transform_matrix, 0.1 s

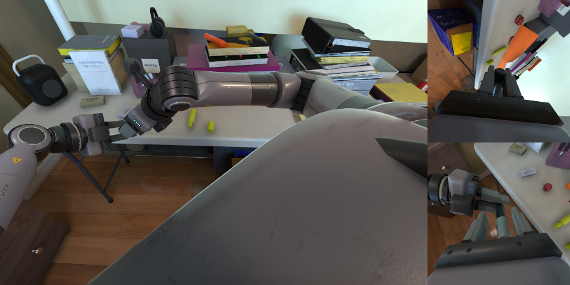R 515 -152 169, 69 26 -68, 35 -93 0, 54. L 565 -144 121, 13 -88 -46, 55 -32 77, 22. Camera 117 -54 488, 50 -46 -73, -68 -73 0
right matrix: 0.636 0.355 0.685 0.515 0.245 -0.935 0.256 -0.152 0.732 0.005 -0.682 0.169; gripper: 0.054
left matrix: 0.824 0.552 0.129 0.565 0.354 -0.322 -0.878 -0.144 -0.443 0.769 -0.460 0.121; gripper: 0.022

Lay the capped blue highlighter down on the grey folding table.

right matrix: 0.662 0.355 0.660 0.515 0.255 -0.935 0.247 -0.152 0.705 0.005 -0.710 0.163
left matrix: 0.877 0.456 0.154 0.564 0.368 -0.429 -0.825 -0.144 -0.310 0.780 -0.544 0.125; gripper: 0.000
